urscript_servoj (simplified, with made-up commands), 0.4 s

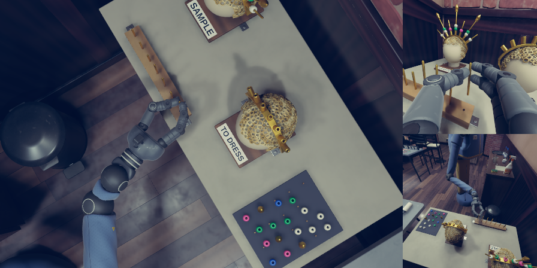R joints -2 26 -6 94 45 -19 105, 784 -679 133, 75 -67 -2, -66 -74 8, 1, tips 0 -12 177, 15 12 178, -15 11 178. Torso joints 786. Base. Camera 574 -758 1520, 9 1 -100, -2 -100 -1
servoj([-0.0350, 0.4605, -0.0968, 1.6327, 0.7897, -0.3325, 1.8240])
rq_move(253)
set_thumb([0.000, -0.012, 0.177])
set_index([0.015, 0.012, 0.178])
set_middle([-0.015, 0.011, 0.178])
set_torso([0.786])
set_base([0.000, 0.000, 0.0000])

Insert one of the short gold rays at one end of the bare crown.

servoj([0.0622, 0.4940, -0.1202, 1.6358, 0.8972, -0.4743, 1.4635])
rq_move(255)
set_thumb([0.000, -0.004, 0.173])
set_index([0.015, 0.007, 0.175])
set_middle([-0.015, 0.005, 0.176])
